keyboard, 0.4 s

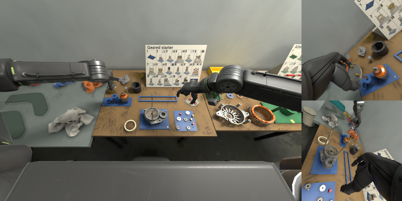R 169 407 283, 0 100 0, -82 0 58, 41, tips 13 3 104, 13 76 105, 5 36 62, -8 34 55, -17 33 50. L -221 427 390, -12 99 -1, 14 1 -99, 29, tips 12 -11 104, 13 -67 105, 5 -38 52, -8 -35 48, -18 -35 43. Base. Head 0 56. Camera 624, 0 83 56, 100 0 0

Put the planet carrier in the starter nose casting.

L> d31 r18 s17 e15 x15 ring 0 -2 -1
